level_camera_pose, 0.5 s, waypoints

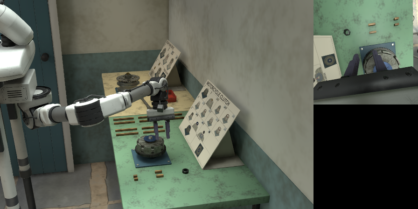R 19 715 1396, 8 96 -27, -97 1 -25, 37. Base. Camera 848, 0 38 93, 100 1 0
R505679599508596473403501475037 B500500500

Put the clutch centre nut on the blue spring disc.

R509681596492597478406500534037
